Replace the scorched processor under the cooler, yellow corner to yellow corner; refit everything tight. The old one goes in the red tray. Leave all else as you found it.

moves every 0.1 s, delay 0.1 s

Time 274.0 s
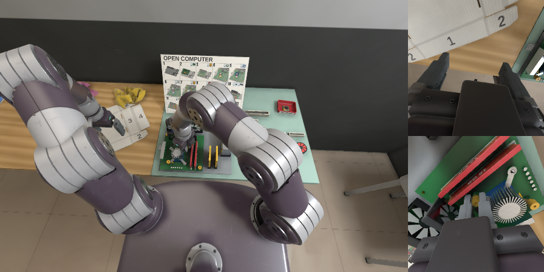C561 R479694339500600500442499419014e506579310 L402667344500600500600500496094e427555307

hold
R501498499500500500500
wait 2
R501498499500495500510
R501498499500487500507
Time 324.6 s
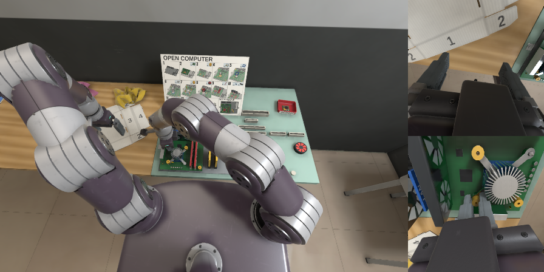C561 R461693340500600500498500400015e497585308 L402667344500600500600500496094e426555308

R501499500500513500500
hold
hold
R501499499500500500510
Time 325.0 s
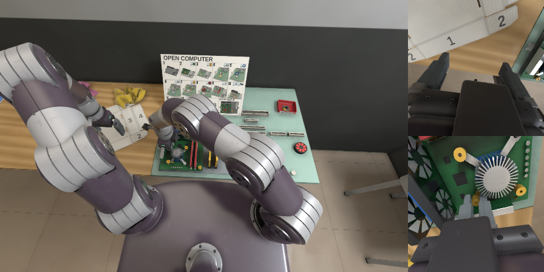C561 R461693340500600500486500401015e497586308 L402667344500600500600500496094e427555308

R501499499500500500506
hold
hold
R501497499
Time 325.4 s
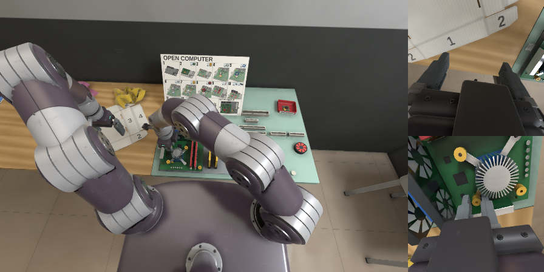C561 R461693340500600500486500401021e497586308 L402667344500600500600500496094e427555308

R501487499
R501474499
R501461499
R505454498500498500500
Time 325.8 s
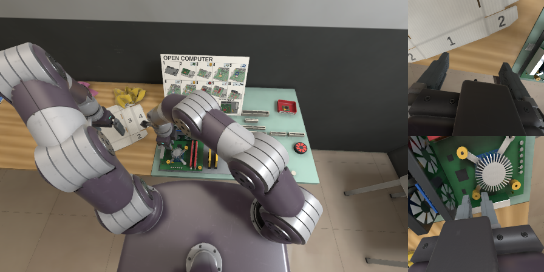C561 R461686340500600500486500401021e498581307 L402667344500600500600500496094e427555308

R520461495500488500500
R536474491500477500500
R547487488500468500500
R553495487499463500500
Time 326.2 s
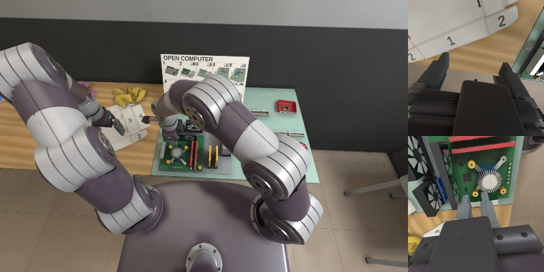C561 R473671337499600501516501401021e508564302 L402667344501600500600499496094e427555308

R554499486499461499500
R554500486500461499505
R554500486500461499500
R554500486499461499500
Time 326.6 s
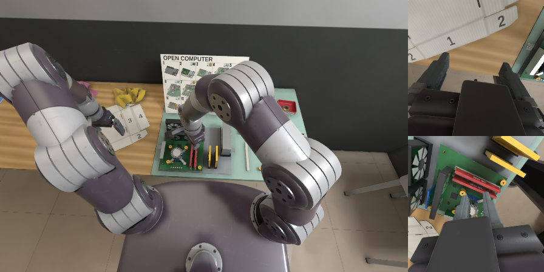C561 R493671333499600501561501421026e517558301 L402667344501600500600499496094e426555308

R554499486499461499500
R554500486500461499500
R554501486500461500500e529494494 Le500499500
R554503486500461499500
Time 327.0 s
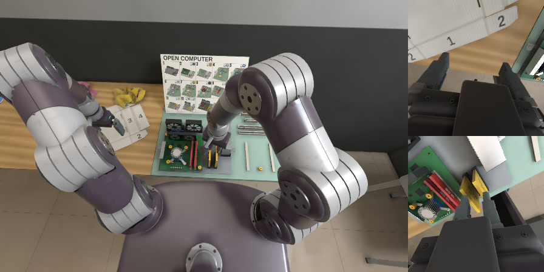C561 R515671328499600500594501466026e529553299 L402666344501600500600499496094e426555308

R553509487500461499500
R551514487500461499500
R551518487500461499500
R550520487500461499500
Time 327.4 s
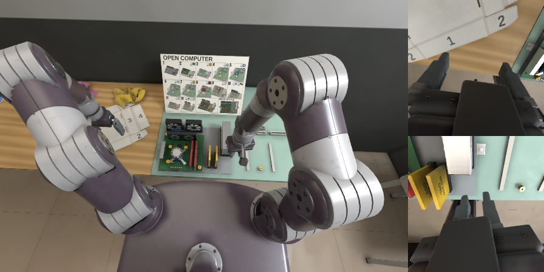C561 R540677322499600500596501529026e544553300 L402666344501600500600499496094e426555308

R550520488500461499500
R549520487500461499500e534516508 Le500499500
R547520487500463500500
R542519489500467500500
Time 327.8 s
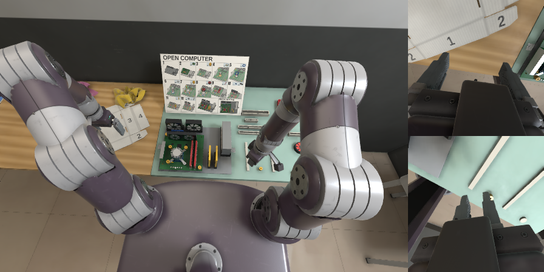C561 R560685318500600500565501576026e558559306 L402666344500600500600500496094e426554308

R528518493501478500500
R513516496501490500500
R505508500
R501501500500499499500
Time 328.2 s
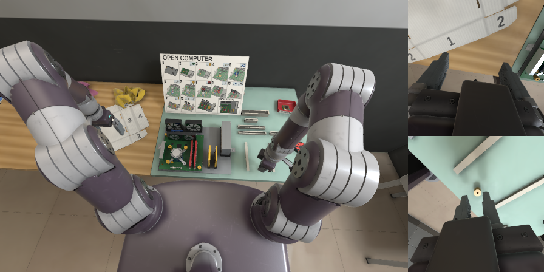C561 R567692315499600500549500587026e565565309 L401666344500600500600500496094e425554308

hold
R501499500500500500500
Re495503482
Re494503482
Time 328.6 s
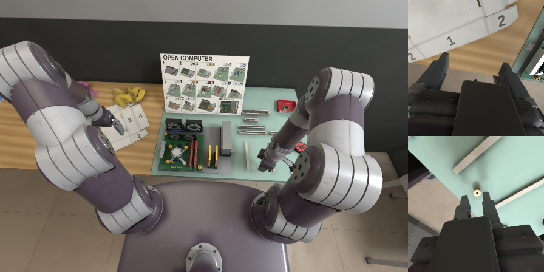C561 R568692316500600500549500587026e565565308 L402666344500600500600500496094e426554308

Re494503482
Re494503482
R499500499
R499501499
